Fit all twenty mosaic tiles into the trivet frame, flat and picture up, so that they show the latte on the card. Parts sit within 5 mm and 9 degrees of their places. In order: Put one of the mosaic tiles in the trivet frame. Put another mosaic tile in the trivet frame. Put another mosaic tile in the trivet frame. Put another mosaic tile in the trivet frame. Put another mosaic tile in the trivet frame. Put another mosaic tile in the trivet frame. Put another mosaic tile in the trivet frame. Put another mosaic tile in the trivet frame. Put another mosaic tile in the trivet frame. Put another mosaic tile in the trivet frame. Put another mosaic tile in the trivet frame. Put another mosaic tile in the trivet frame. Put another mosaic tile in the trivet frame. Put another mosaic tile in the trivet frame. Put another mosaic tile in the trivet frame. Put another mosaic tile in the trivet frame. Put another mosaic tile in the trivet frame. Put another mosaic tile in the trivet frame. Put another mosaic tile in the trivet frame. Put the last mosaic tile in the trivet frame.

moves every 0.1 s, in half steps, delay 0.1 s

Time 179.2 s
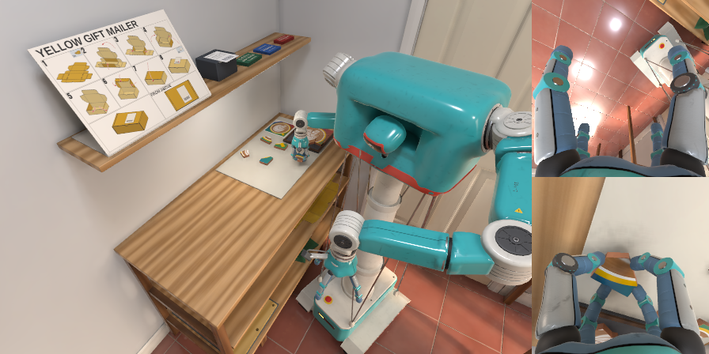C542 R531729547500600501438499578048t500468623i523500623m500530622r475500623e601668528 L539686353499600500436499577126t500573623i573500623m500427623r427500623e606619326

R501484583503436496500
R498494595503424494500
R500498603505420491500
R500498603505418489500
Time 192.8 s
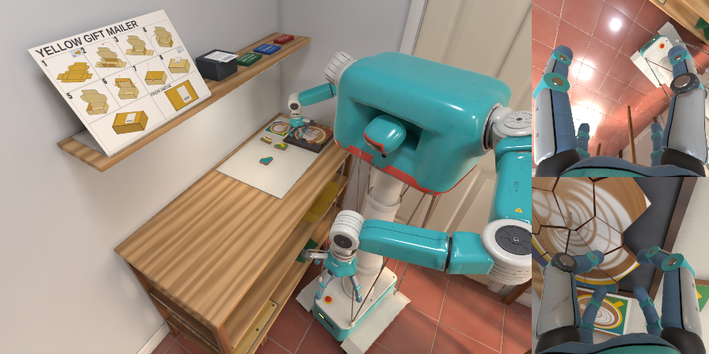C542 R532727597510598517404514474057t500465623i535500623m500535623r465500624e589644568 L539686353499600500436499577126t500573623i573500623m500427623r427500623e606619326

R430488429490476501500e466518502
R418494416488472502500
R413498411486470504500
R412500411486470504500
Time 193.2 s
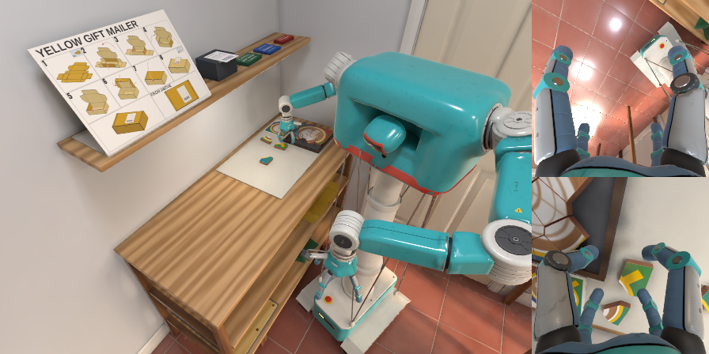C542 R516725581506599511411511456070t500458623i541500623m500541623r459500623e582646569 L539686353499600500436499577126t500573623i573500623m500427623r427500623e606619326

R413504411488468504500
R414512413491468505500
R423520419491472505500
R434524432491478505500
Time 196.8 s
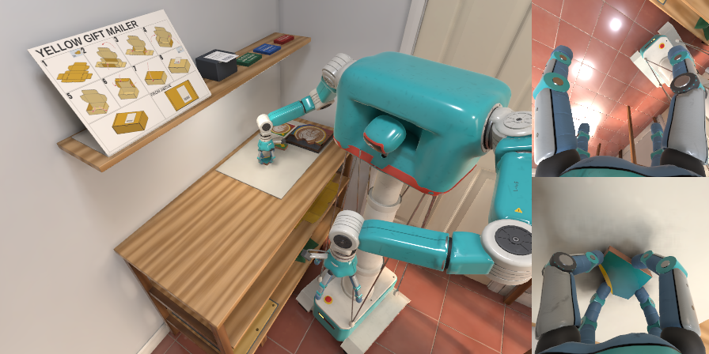C542 R488736552499600500430499428056t500466623i526500623m500535623r474500623e556659563 L539686353499600500436499577126t500573623i573500623m500427623r427500623e606619326

hold
hold
hold
R502496500
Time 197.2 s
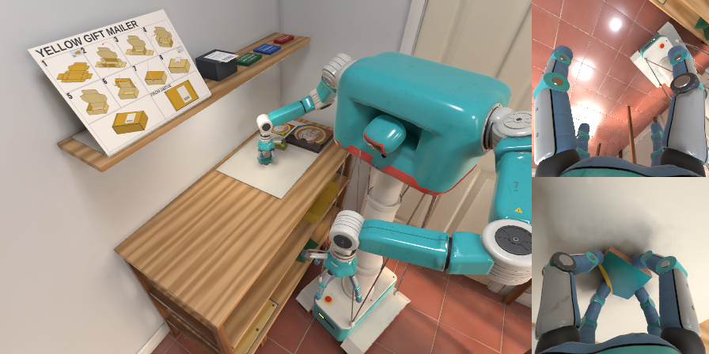C542 R488736552499600500430499428056t500466623i526500623m500535623r474500623e556659563 L539686353499600500436499577126t500573623i573500623m500427623r427500623e606619326

R502486502
R502476502
R505464505500504500500e511492509
R510456513502512500500e519490510
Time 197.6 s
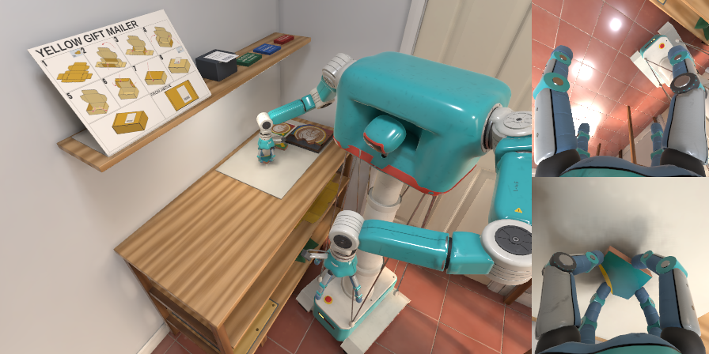C542 R489733552499600500430499429056t500466623i526500623m500535623r474500623e557658564 L539686353499600500436499577126t500573623i573500623m500427623r427500623e606619326

R522458527502528502500
R536468542504544501500
R550484556506558503500
R555494565507568505500
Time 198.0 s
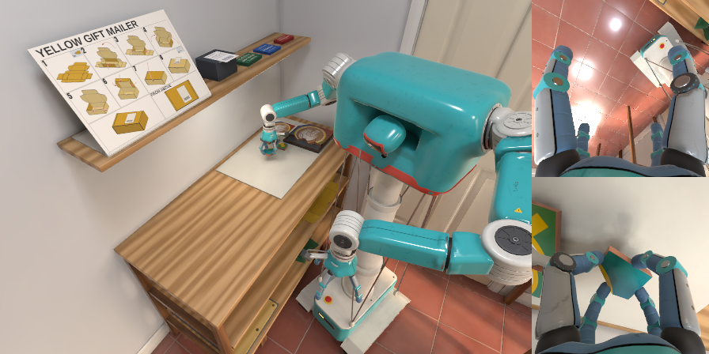C542 R494726559498600502415500448056t500466623i526500623m500535623r474500623e564655565 L539686353499600500436499577126t500573623i573500623m500427623r427500623e606619326

R558498569507572505500
R560498571509574507500
R560498571509574507500
R560498569507572509500
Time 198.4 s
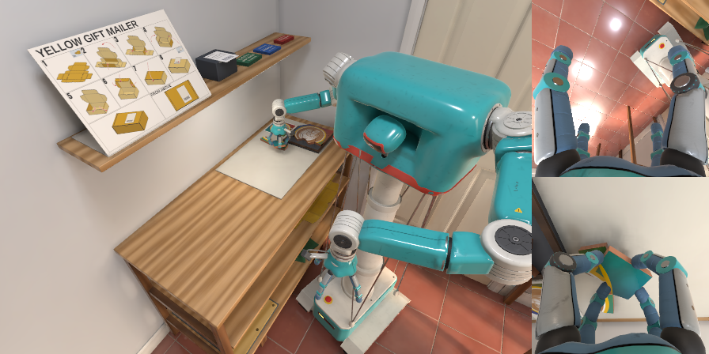C542 R507726574497600509400497500056t500466623i526500623m500535623r474500623e577656563 L539686353499600500436499577126t500573623i573500623m500427623r427500623e606619326

R560500569508572511500i478501490r523501489
R558504569508572511500i478501490r523501489
R553506562508564511500i478501490r523501489
R545508552505554509500i478501490r523501489
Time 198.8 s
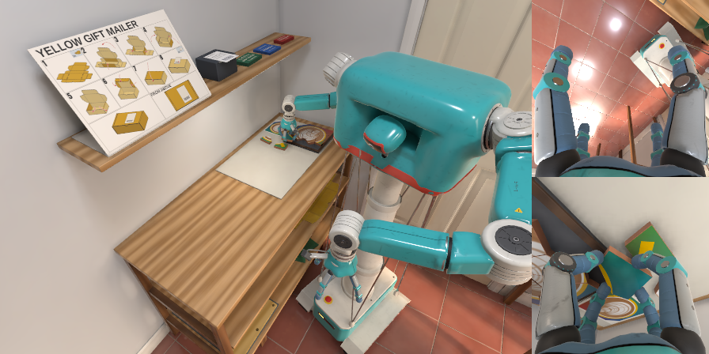C542 R519726589496599516414488550056t500466623i526500623m500535623r474500623e587657557 L539686353499600500436499577126t500573623i573500623m500427623r427500623e606619326

R531508538503538508500i478502490m501475491r523502489
R517506522503524506500i478502490m501475491r523502489
R509502509i478502490m501475491r523502489e500510488
Ri478502490m501475491r523502489e499506492
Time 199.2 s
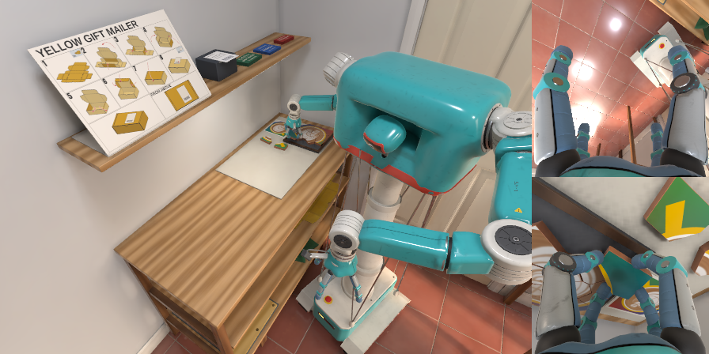C542 R525728596495598519431483570056t500466623i526500623m500535623r474500623e590659554 L539686353499600500436499577126t500573623i573500623m500427623r427500623e606619326

R500498500500500500500i478502491m501475491r523502490
Ri478502491m501475491r523502490
Ri478502491m501475491r523502490
R500498500500498500500i478502490m501475491r523502490
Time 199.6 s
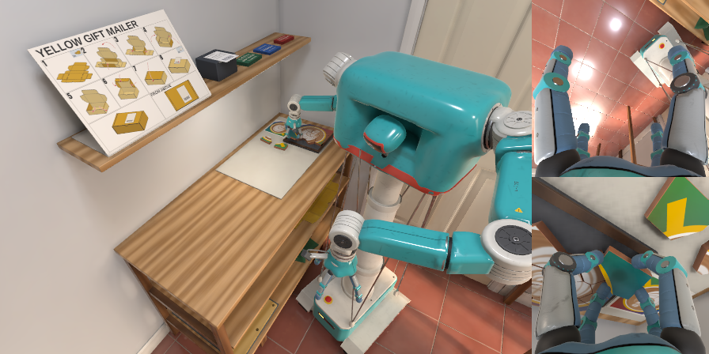C542 R525728596495598519431483570056t500466623i526500623m500535623r474500623e590660553 L539686353499600500436499577126t500573623i573500623m500427623r427500623e606619326

R500502498502496500500i478502490m501475491r523502490
R500506498502496500500i478502490m501475491r523502490
R500508498i478502490m501475491r523502490
R500508500i478502490m501475491r523502490
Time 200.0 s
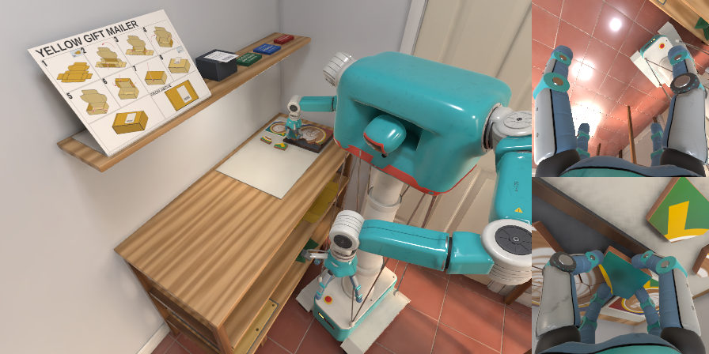C542 R525729596495598520429482569056t500466623i526500623m500535623r474500623e590660552 L539686353499600500436499577126t500573623i573500623m500427623r427500623e606619326

R500510500i478502490m501475491r523502490
R500510500i478502490m501475491r523502490
R500508500i478502490m501475491r523502490
R502504502i478502490m501475491r523502490
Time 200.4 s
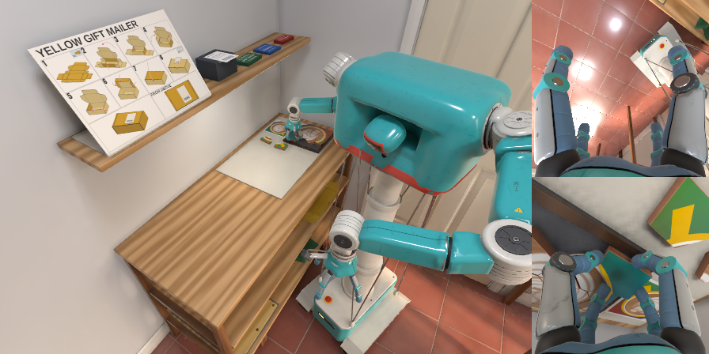C542 R525732596495598520429482569056t500466623i526500623m500535623r474500623e589661552 L539686353499600500436499577126t500573623i573500623m500427623r427500623e606619326

Rt500511497i484502494m501482495r516502494
Rt500503499i495501499m500494499r505501499
R500498502t500499500i501500500m500501500r499500500
Rt500498500i502500500m500502500r498500500
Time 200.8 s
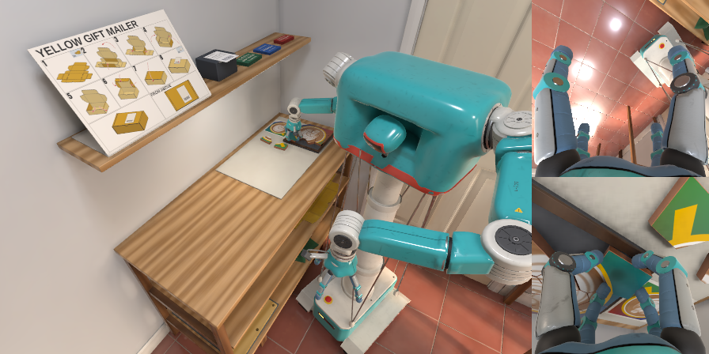C542 R525732596495598520429482568057t500465623i527500623m500536623r474500623e589661552 L539686353499600500436499577126t500573623i573500623m500427623r427500623e606619326

Rt500497500i503500500m500503500r497500500
Rt500496500i505500500m500504500r495500500
Rt500494500i511500500m500506500r485500500
Rt500498501m500502500r488500500
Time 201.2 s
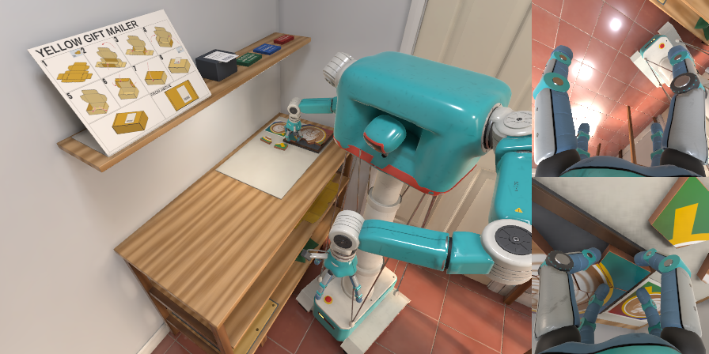C542 R525732596495598520429482569066t500461623i532500623m500540623r469500623e589661552 L539686353499600500436499577126t500573623i573500623m500427623r427500623e606619326

hold
Rt500501500r497500500
Rm500499500
hold
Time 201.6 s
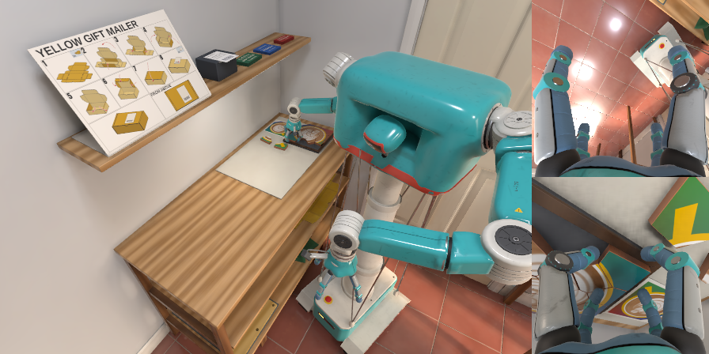C542 R525732596495598520429482569069t500460623i540500623m500542623r459500623e589661552 L539686353499600500436499577126t500573623i573500623m500427623r427500623e606619326

hold
R502492500
R500484500
R488474502496504501500
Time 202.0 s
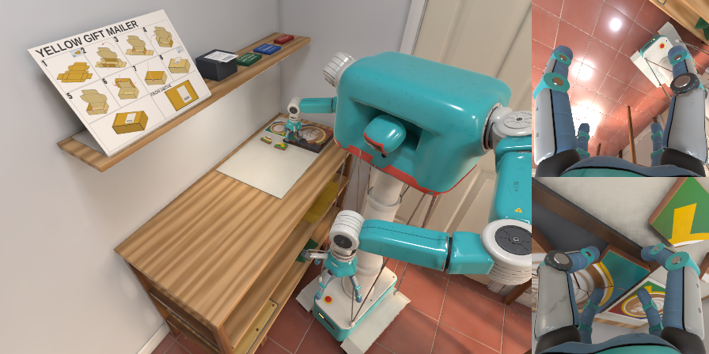C542 R525731596495598520429482568068t500460623i540500623m500541623r459500623e589661552 L539686353499600500436499577126t500573623i573500623m500427623r427500623e606619326

R470470504494508499500t500497500i504500500m500502500r497500500
R432480505488516500500
R398494507484524500500i503500500
R374510509482530500500
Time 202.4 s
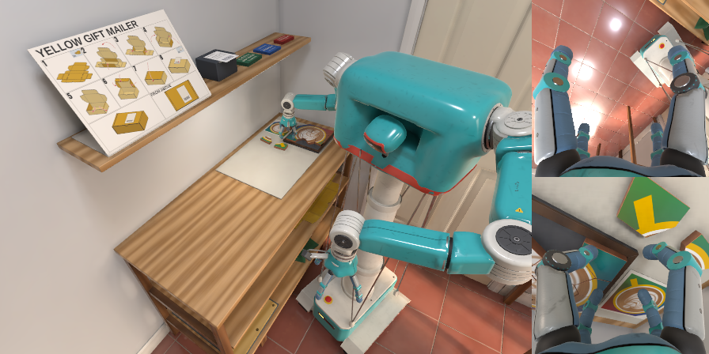C542 R515727597496599514436487576072t500457623i543500623m500543623r457500623e583661555 L539686353499600500436499577126t500573623i573500623m500427623r427500623e606619326

R372522511482532500500
R404522507486524498500
R442514504490514499500
R476506503496508499500
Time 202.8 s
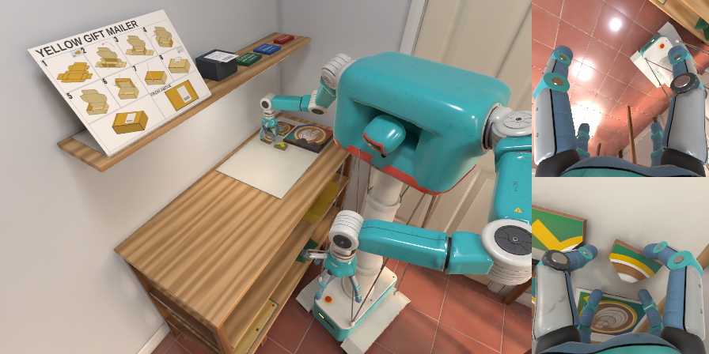C542 R492732598499600502452498587073t500457623i543500623m500543623r456500623e554662559 L539686353499600500436499577126t500573623i573500623m500427623r427500623e606619326

hold
R502500500500500500500
hold
hold
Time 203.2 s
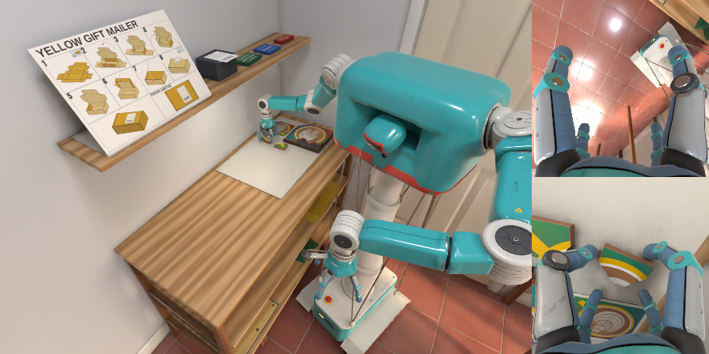C542 R490732598499600501454499589073t500457623i543500623m500543623r456500623e549662559 L539686353499600500436499577126t500573623i573500623m500427623r427500623e606619326

R502506500
R500516500
R500518500
R500512500t500504500i496500500m500496500r504500500
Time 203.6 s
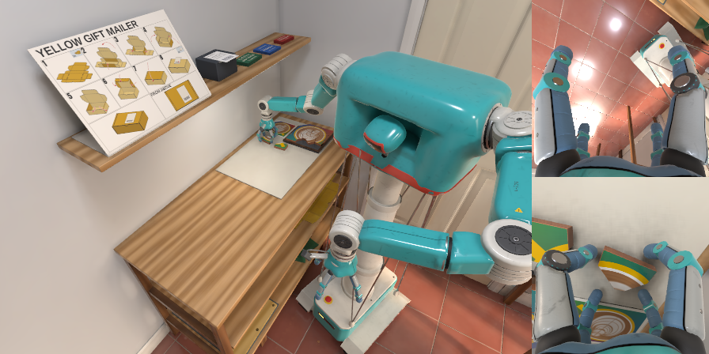C542 R490735598499600500454499589073t500457623i543500623m500543623r456500623e548662558 L539686353499600500436499577126t500573623i573500623m500427623r427500623e606619326

Rt500505500i495500500m500495500r505500500
Rt500505500i495500500m500495500r505500500
R500500502t500505500i495500500m500495500r505500500
Rt500505500i495500500m500495500r505500500
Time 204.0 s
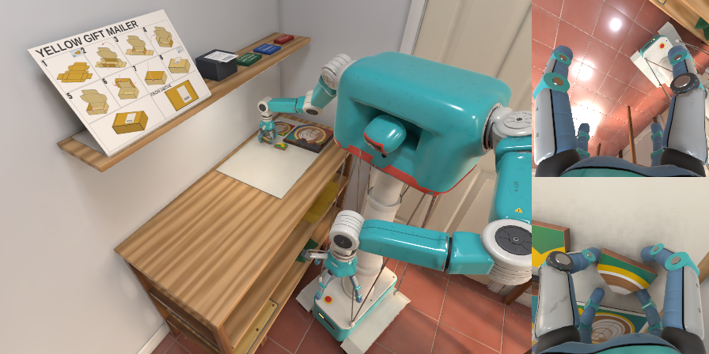C542 R490736598499600501454499589064t500462623i539500623m500539623r461500623e547662558 L539686353499600500436499577126t500573623i573500623m500427623r427500623e606619326

R500498500t500499500i495500500m500500499r506500500
Rt500499500i495500500r506500500
Ri495500500r506500500
Ri495500500r506500500
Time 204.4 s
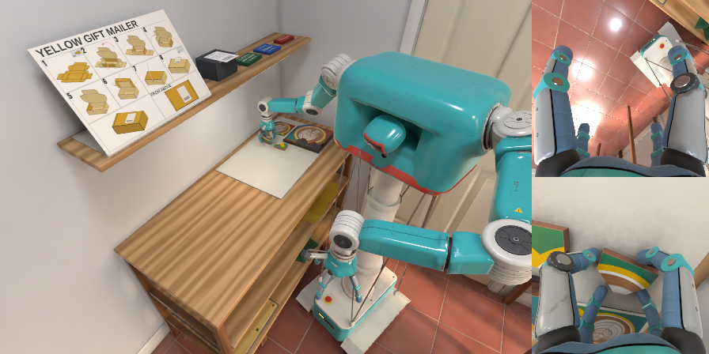C542 R490736598499600501454499589064t500462623i533500623m500539623r467500623e547662558 L539686353499600500436499577126t500573623i573500623m500427623r427500623e606619326

Ri495500500m500500501r506500500
Ri495500500r506500500
Ri495500500r506500500
Ri499500500r503500500
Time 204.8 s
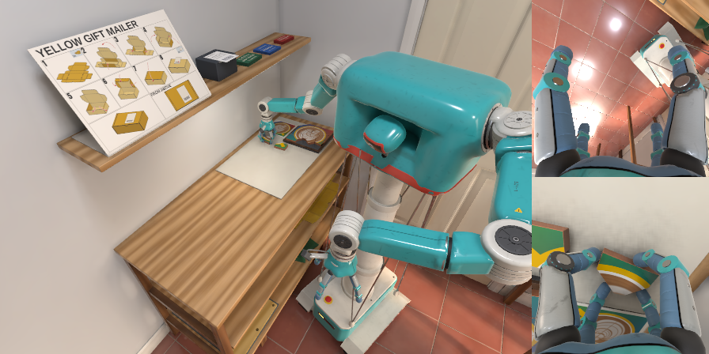C542 R490736598499600501454499589064t500462623i529500624m500539623r473500624e547662558 L539686353499600500436499577126t500573623i573500623m500427623r427500623e606619326

Rt500507499i491500497m500490498r509500496
Rt500513497i482500493m500481495r518500492
Rt500517495i475500489m500475492r524500488
Ri475500489
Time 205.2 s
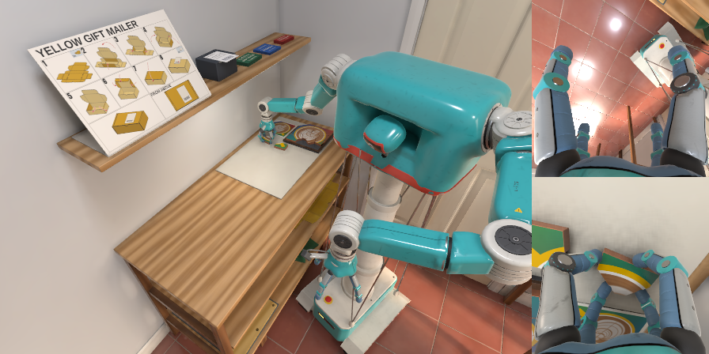C542 R490736598499600501454499589059t500465623i528500623m500537623r476500623e547662558 L539686353499600500436499577126t500573623i573500623m500427623r427500623e606619326

Rr521500490
hold
hold
hold
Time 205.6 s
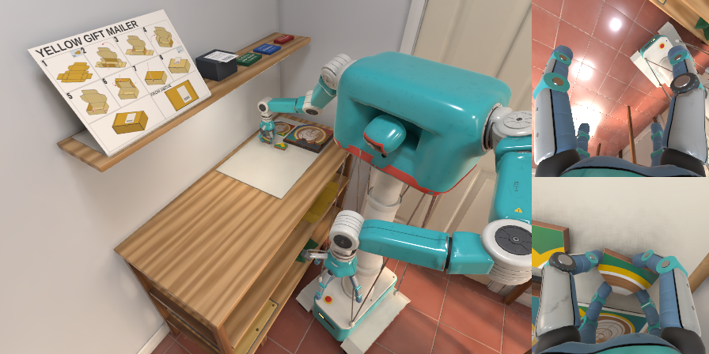C542 R490736598499600501454499589058t500465623i528500623m500537623r477500623e547662558 L539686353499600500436499577126t500573623i573500623m500427623r427500623e606619326

hold
hold
hold
R500496500
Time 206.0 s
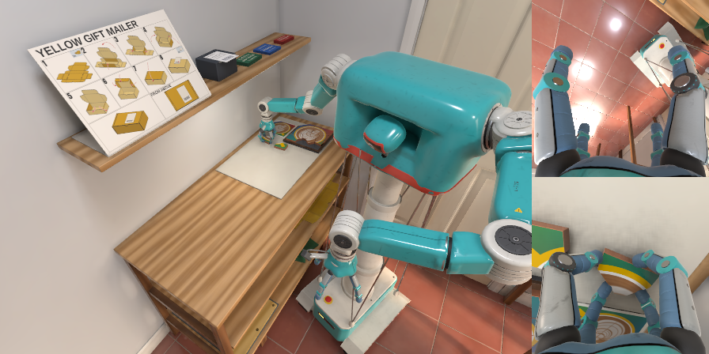C542 R490736598499600501454499589058t500465623i528500623m500537623r477500623e547662558 L539686353499600500436499577126t500573623i573500623m500427623r427500623e606619326

R500486500
R502476502
R510464499
R522456495502498502500
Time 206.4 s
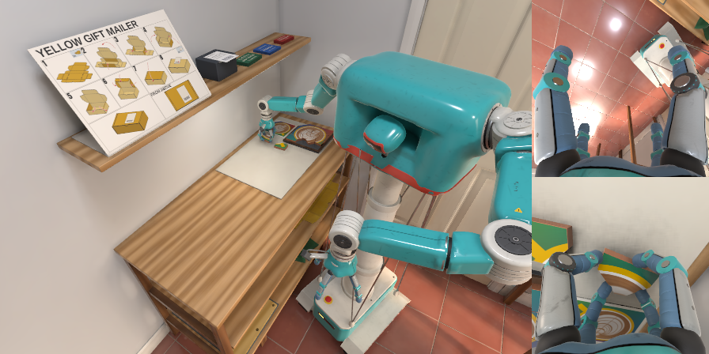C542 R490734598499600501453499589058t500465623i528500623m500537623r477500623e548662558 L539686353499600500436499577126t500573623i573500623m500427623r427500623e606619326

R545458488506496501500
R572468482510494503500
R598482475512492502500
R613494471514492502500
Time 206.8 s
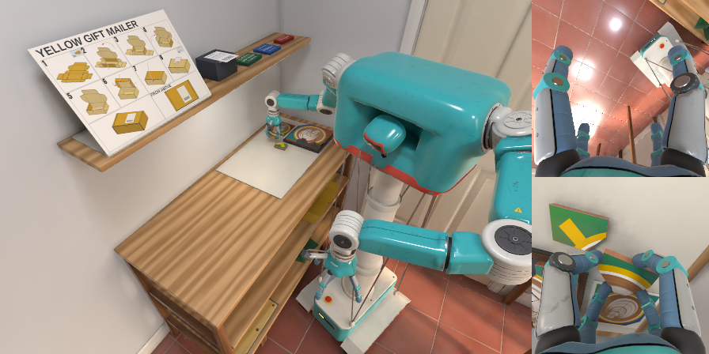C542 R502726595497600507450493587058t500465623i528500623m500537623r477500623e563663558 L539686353499600500436499577126t500573623i573500623m500427623r427500623e606619326

R619500468516490502500i475501489m501476493r521501491
R619502470516490502500i475501489m501476493r520501491
R607504472514492500500i475501489m501476493r520501491
R592506476512492500500i475501488m501476492r520501490
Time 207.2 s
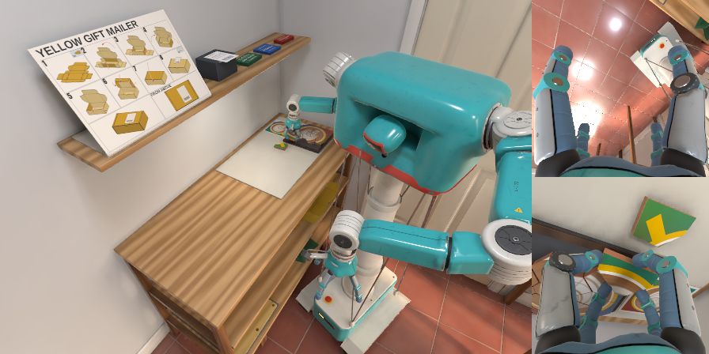C542 R527726589496598519445482582058t500465623i528500623m500537623r477500623e591662549 L539686353499600500436499577126t500573623i573500623m500427623r427500623e606619326

R564506483510494501500i475501488m502476492r520501490
R539504491i475501489m502476493r520501491
R518502496502498500500i475501489m502476493r520501491
Ri475502489m502476493r520502491
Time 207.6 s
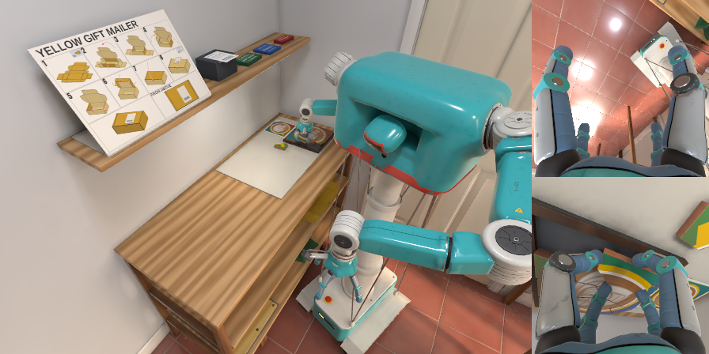C542 R539727586495597524442477578058t500465623i528500623m500537623r477500623e604659541 L539686353499600500436499577126t500573623i573500623m500427623r427500623e606619326

Ri475502489m502476493r520502491
Ri475502489m502476493r520502491
Ri475502489m502476493r520502491
R500500500496500501500i475502489m502476493r520502491
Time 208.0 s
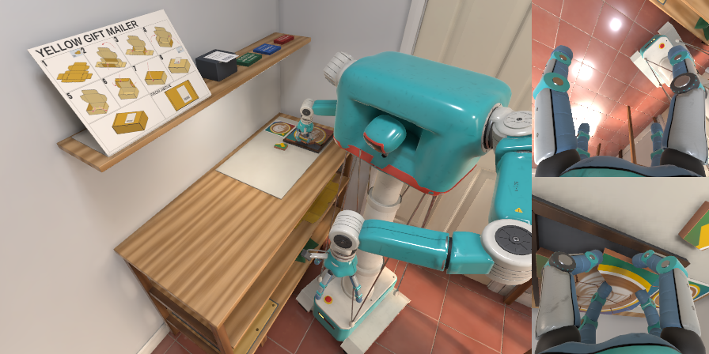C542 R539728586495597525442477578058t500465623i528500623m500537623r477500623e605659540 L539686353499600500436499577126t500573623i573500623m500427623r427500623e606619326

R500502502492500501500i475502489m502476493r520502491
R503502504490500499500i475502489m502476493r520502491
R503502504490500499500i475502489m502476493r520502491
R500504502i475502489m502476493r520502491
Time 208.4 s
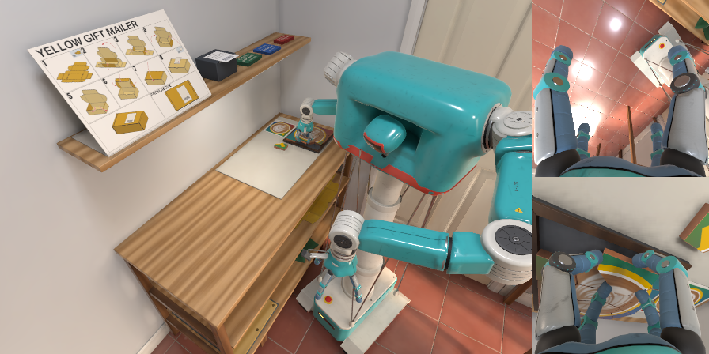C542 R540728586495598519442481579058t500465623i528500623m500537623r477500623e604659542 L539686353499600500436499577126t500573623i573500623m500427623r427500623e606619326

R502508500i475502489m502476493r520502491
R502510500i475502488m502476492r520502491
R500510500i475502488m502476492r520502491
R500510500i475502488m502476492r520502491
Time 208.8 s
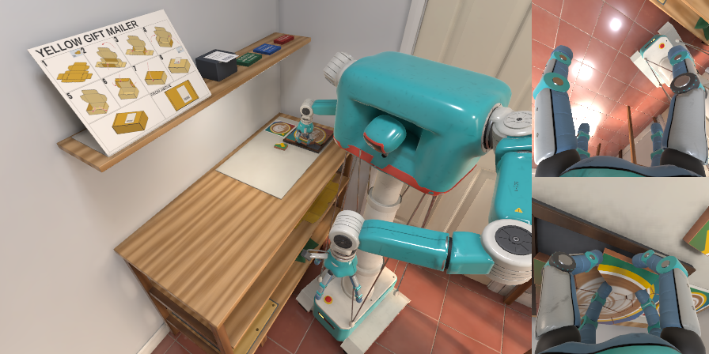C542 R540731586495598517442483579058t500465623i528500623m500537623r477500623e604659542 L539686353499600500436499577126t500573623i573500623m500427623r427500623e606619326

Ri476502488m503476492r520502491
R502502502t500513496i478502490m502478493r518502492
Rt500506499i489501497m501490498r508501497
Rt500499500i500500501m500501500r499500500
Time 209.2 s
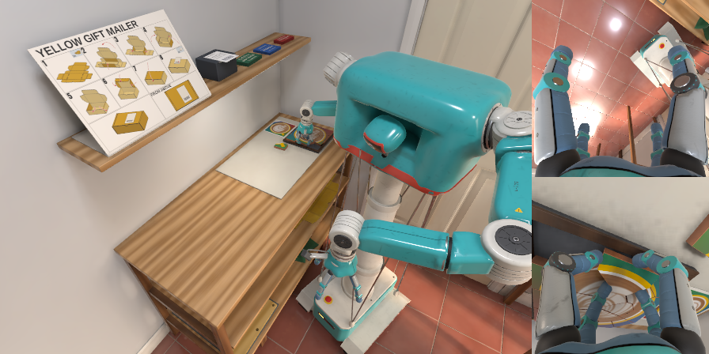C542 R540732587495598518442483579058t500465623i528500623m500537623r476500623e603659542 L539686353499600500436499577126t500573623i573500623m500427623r427500623e606619326

Rt500498500i501500500m500502500r498500500
Rt500497500i502500500m500502500r497500500
Rt500497500i503500499m500503500r497500500
Rt500493500i513500499m500507500r487500500
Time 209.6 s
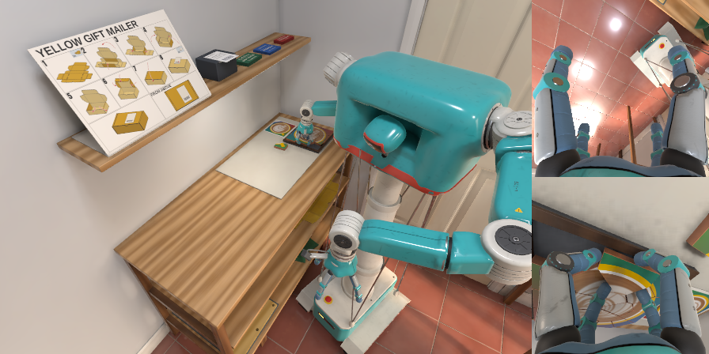C542 R540732587495598518442483579064t500462623i531500624m500540623r474500623e603659542 L539686353499600500436499577126t500573623i573500623m500427623r427500623e606619326

Rt500495500m500504500r485500500
Rt500498500i509500500m500501500
Ri503500500m500498500
Rr497500500
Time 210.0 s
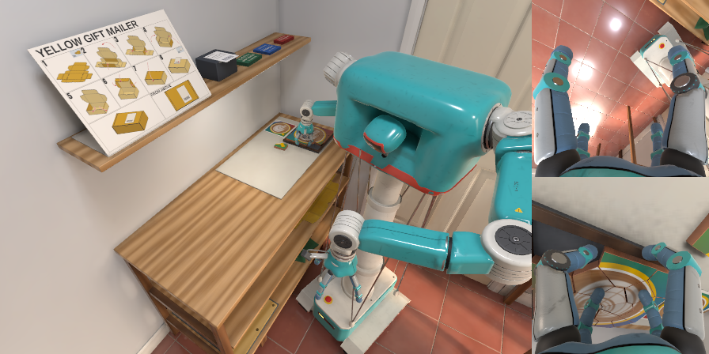C542 R540732587495598518442483579073t500457623i542500623m500544623r460500623e603659542 L539686353499600500436499577126t500573623i573500623m500427623r427500623e606619326

hold
hold
R500492500
R498484500
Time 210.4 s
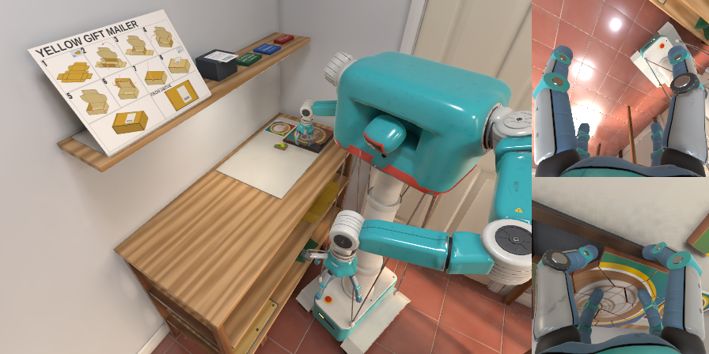C542 R540732587495598518442483579071t500458623i542500623m500542623r458500623e603659542 L539686353499600500436499577126t500573623i573500623m500427623r427500623e606619326

R490476499498500498500
R475472497494500499500
R443480493490502497500
R412494488488504498500
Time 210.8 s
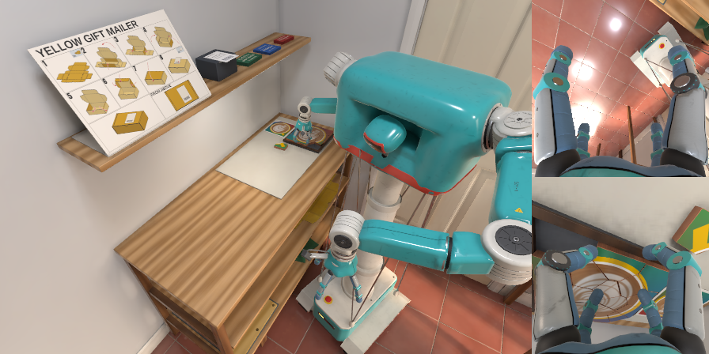C542 R536727586495599515442485580071t500458623i542500623m500542623r458500623e602659544 L539686353499600500436499577126t500573623i573500623m500427623r427500623e606619326

R393512484485504496500
R391522484483504496500
R416522487488504498500
R449516493492502497500
